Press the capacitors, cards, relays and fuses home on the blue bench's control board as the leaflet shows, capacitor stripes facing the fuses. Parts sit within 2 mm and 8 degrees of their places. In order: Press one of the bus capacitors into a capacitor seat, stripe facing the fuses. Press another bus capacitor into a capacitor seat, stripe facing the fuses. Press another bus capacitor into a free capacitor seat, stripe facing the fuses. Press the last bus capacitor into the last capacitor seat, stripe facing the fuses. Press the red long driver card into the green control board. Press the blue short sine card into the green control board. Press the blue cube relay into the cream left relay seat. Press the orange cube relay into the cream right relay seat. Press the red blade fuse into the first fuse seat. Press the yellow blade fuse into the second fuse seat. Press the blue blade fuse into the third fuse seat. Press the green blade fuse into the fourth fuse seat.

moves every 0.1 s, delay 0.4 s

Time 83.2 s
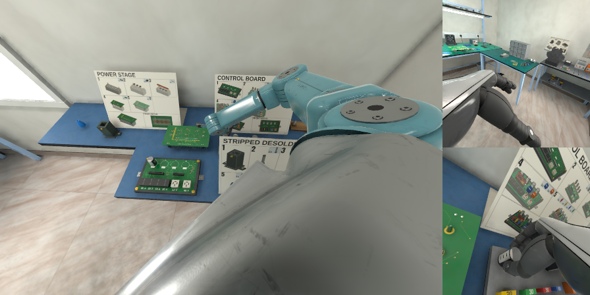C556 R505653370500600500553500585025t515525624i522566626m504565626e552563343 L380565250440564547562500579096t515512623i521394624m504394625e390499201 E456556

R500482500t502519494
R500477500t502518495i499487496
R500476500t502516495i499488496m501495498
R500478500t501514496i499490497m501496499
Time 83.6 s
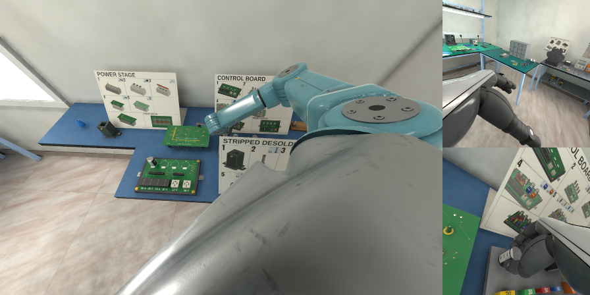C556 R506651370500600500553500585022t515528624i522565625m504565624e552562344 L380565250440564547562500579096t515512623i521394624m504394625e390499201 E456556

R500485500t501513497
R500493500t501512497i500491497
Rm500496499
Rm500497499
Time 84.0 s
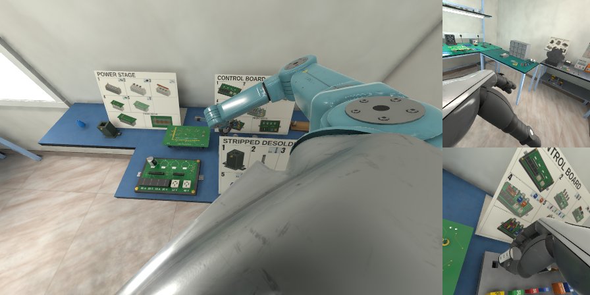C556 R506642370500600500553500585022t515528624i521565625m504565625e555558345 L380566250440564547562500579096t515512623i521394624m504394625e390499201 E456556

hold
R498494500500499500500
R496483499500496500500t501514496m500496498
R487474497500491500500
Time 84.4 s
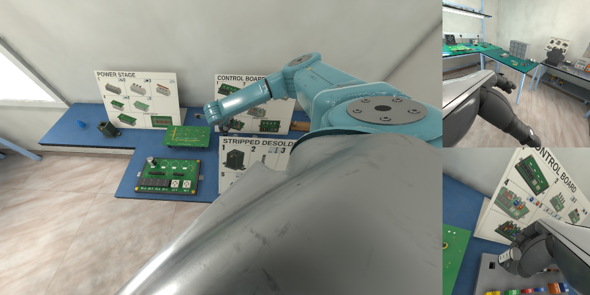C556 R506639370500600500553500585023t515527624i522565625m504565625e556556345 L380566250440564547562500579096t515512623i521394624m504394625e390499201 E456556

R473472493500485500500e493487504
R462474488500480500500t502515496i499490497
R456478484499479500500t502517495i499487496m501494498
R454485480499479500500
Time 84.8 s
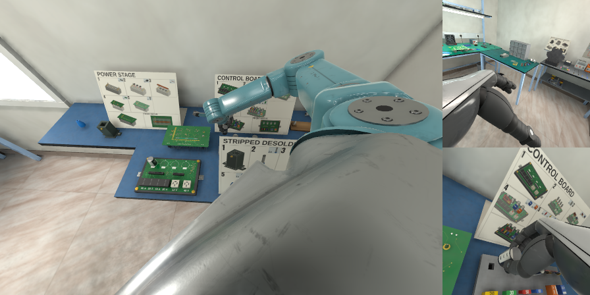C556 R504635370500600500549500587023t515527624i522565625m504565625e557555345 L380566250440564547562500579096t515512623i521394624m504394625e390499201 E456556

R454491476500478500500e471499502
R454497472500478500500e469500501
R455501470500478500500e469503499
R457506470500478500500e471505497
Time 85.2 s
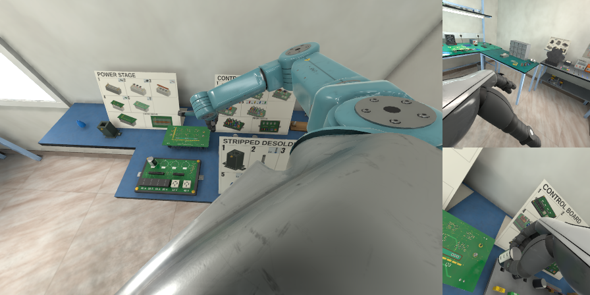C556 R488624364500600499523501597022t515527624i522565625m504565625e552551347 L380566250440564547562500579096t515512623i521394624m504394625e390499201 E456556

R458509469500478501500t502519494e470507495
R458512470500478501500t502520494i499486496m500493498e470508493
R457515472500477500500t503522493i499485495m500492498e469509491
R457518476500475500500t503524492i498483494e472508490
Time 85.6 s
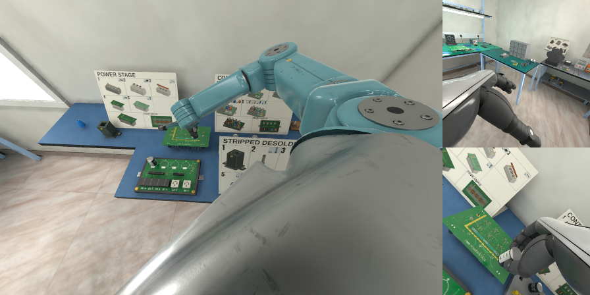C556 R468623352501600500490500599022t515527624i522564625m504565625e539551347 L380566250440564547562500579096t515512623i521394624m504394625e390499201 E456556

R457521480500473500500m500492497e474508490
R460521485500472501500t503522493i499485495m500493497e478507490
R465521490500472501500t502521493e482506491
R474519495500477501500t502520494i500486496m501494498
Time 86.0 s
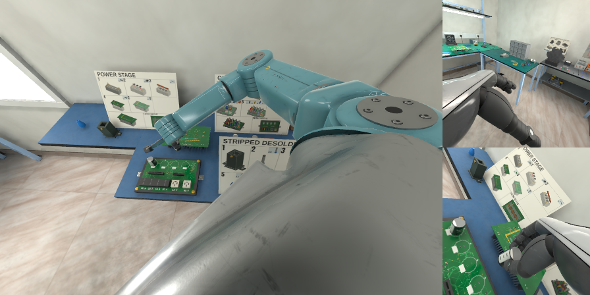C556 R449629340501600500457500590022t515527624i522564625m504564625e525555344 L380566250440564547562500579096t515512623i521394624m504394625e390499201 E456556

R485518498499483500500t502518495i499487496m501495498
R493518499499490500500t502517495i499488496
R498520501t501516495i499489496
R500517500t501516496i499489497
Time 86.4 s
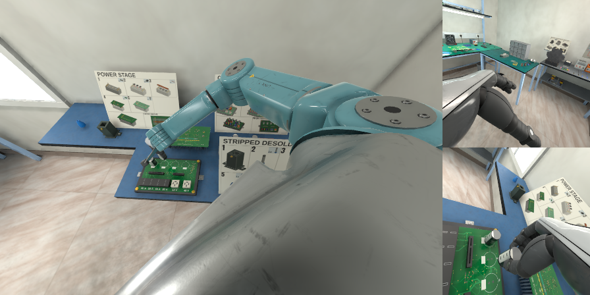C556 R433638334501600501425500566022t515527624i522564625m504564625e515558340 L380566250440564547562500579096t515512623i521394624m504394625e390499201 E456556

R500508500
Rt502518495i499488496
R501500501
Rt502517495
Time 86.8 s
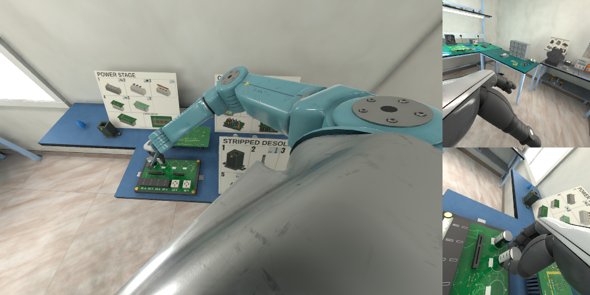C556 R430647333501600500417501556022t515527624i522564625m504564625e512562337 L380566250440564547562500579096t515512623i521394624m504394625e390499201 E456556

R500501500500500501500
R500502500499500502500
R501502500498500502500
R501502501498499502500
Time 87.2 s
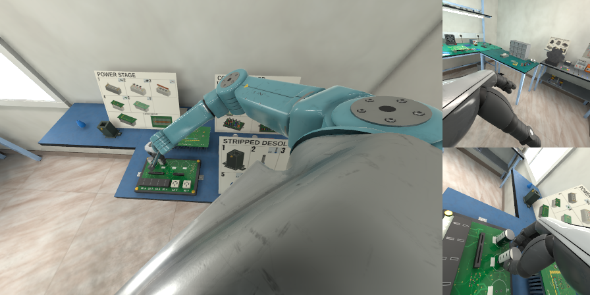C556 R430648333501600500417501556022t515527624i522564625m504564625e512563337 L380566250440564547562500579096t515512623i521394624m504394625e390499201 E456556

R501503500498499502500
R501504500
R501505500499500501500
R500505500
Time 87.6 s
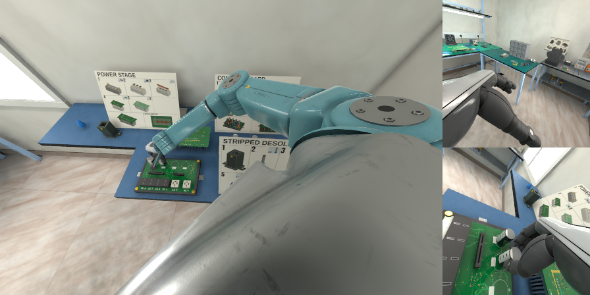C556 R430648333498600498417500556022t515527624i522564625m504564625e513564337 L380566250440564547562500579096t515512623i521394624m504394625e390499201 E456556

hold
Rt502519494
Rt502520494i499488496
Ri499487496
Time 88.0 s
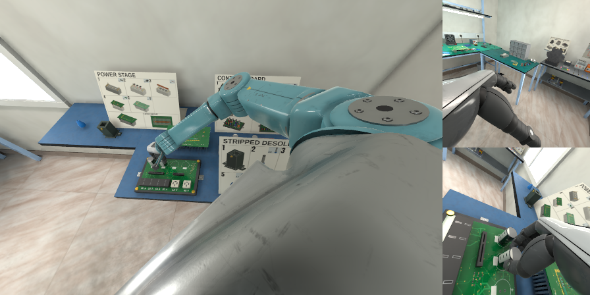C556 R430650333496600496417499555022t515527624i522564625m504564625e514565337 L380566250440564547562500579096t515512623i521394624m504394625e390499201 E456556

Rt502520494m500494498
Rt501510497i499493498m500497499
Rt500499500i500499500m501500500
Ri500501500m500501500
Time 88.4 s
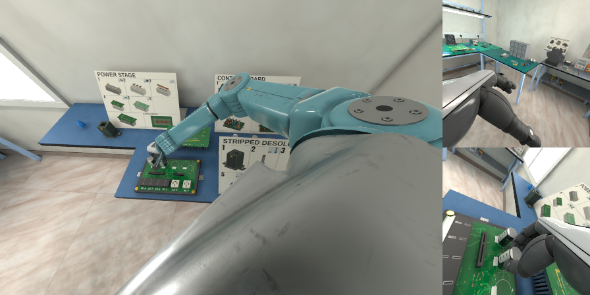C556 R430650333496600496417499555022t515527624i522564625m504564625e514566337 L380566250440564547562500579096t515512623i521394624m504394625e390499201 E456556

Rt500499500i500502500m500502500
R500502500t500499500i500503500m500503500
R500501500m500502500
R500498500501500499500i500501500
R500494500502500498500t500501500i500501500m500501500
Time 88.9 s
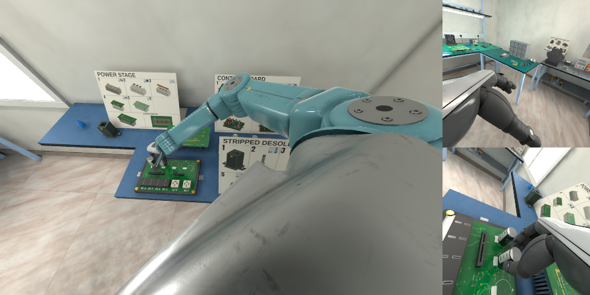C556 R430651333496600496417499555026t515525624i522565625m504565625e514566337 L380566250440564547562500579096t515512623i521394624m504394625e390499201 E456556

R500492500502500498500t500501500m500501500
R501492500502500498500i500501500m500501500
R501494500502500498500m500501500
R500497500
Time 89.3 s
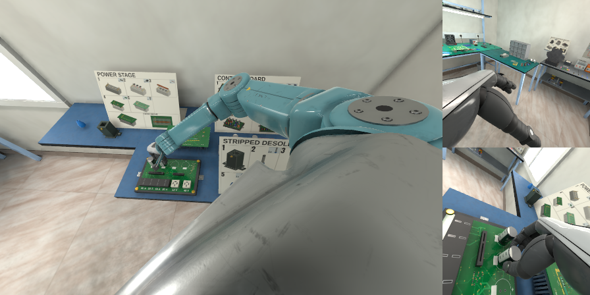C556 R431650333497600497417499555029t515524624i522568625m504567625e514566337 L380566250440564547562500579096t515512623i521394624m504394625e390499201 E456556

Re498496501
hold
hold
hold
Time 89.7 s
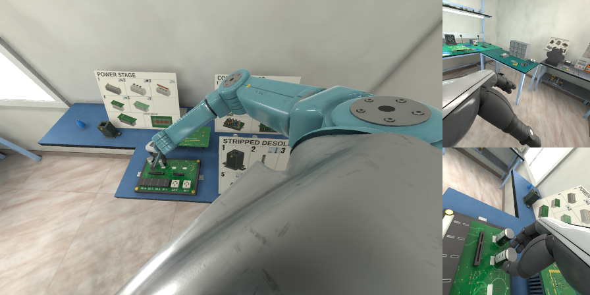C556 R431647334500600500417500555029t515525624i522569625m504569625e513563337 L380566250440564547562500579096t515512623i521394624m504394625e390499201 E456556

hold
R500498500t500504500i499495500m500496500
R500496500
Rt500501500i500497500m500496500
hold
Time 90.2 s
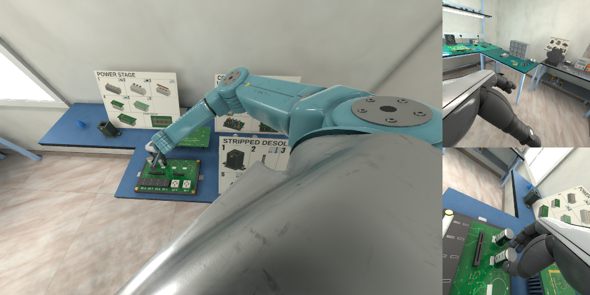C556 R431647334500600500417500555029t515525624i522569625m504569625e513562337 L380565250440564547562500579096t515512623i521394624m504394625e390499201 E456556

Rt501513496i500491497m500496498
Rt500501500i500497500m500499500
Rt500502501m500498501
Rt500501500i499500500m500500501
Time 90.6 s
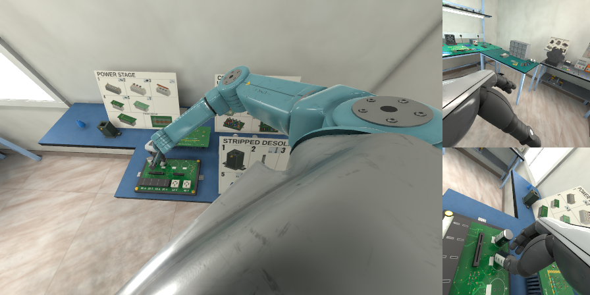C556 R431646334500600500417500555022t515527624i521565625m504565625e513562338 L380565250440564547562500579096t515512623i521394624m504394625e390499201 E456556

Rt501518494i499488496m500494498
Rt500501500i500499500m500499500
Rt500505499i500496499m500497499
R500503500t499493503i500505502m500502501
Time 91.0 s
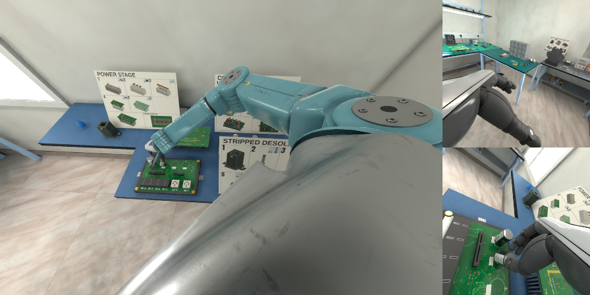C556 R431646334500600500417500555016t515531624i521561625m504563625e513562338 L380565250440564547562500579096t515512623i521394624m504394625e390499201 E456556

R500505500t499494502i500505501m500502501
R500507500t499493502
R501509500t500494502
R501510500t500497501
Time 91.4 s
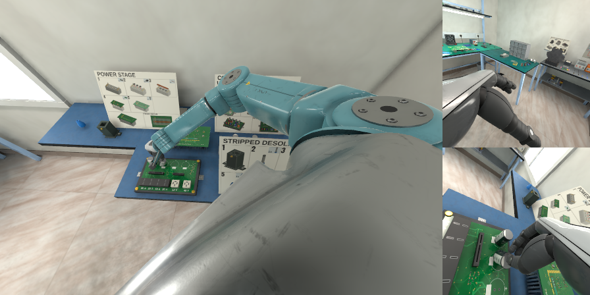C556 R431646334500600500417500555004t516539622i521556624m504559624e513562338 L380565250440564547562500579096t515512623i521394624m504394625e390499201 E456556

R500511501
R499505500t501501500
R500503499t501502500
hold
